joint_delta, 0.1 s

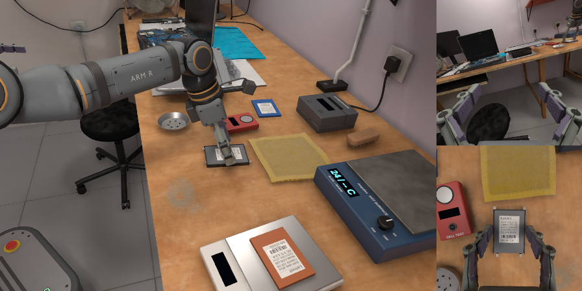R joints 15 24 73 12 -74 -142, 546 -444 27, 25 -23 -94, -68 -73 0, 69. L joints -22 32 75 151 -53 37, 431 295 63, 79 -61 -7, -61 -76 -21, 106. Torso joints 694. Camera 102 -772 455, 62 49 -61, 64 -77 3

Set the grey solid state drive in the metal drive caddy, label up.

R500500500500500500510
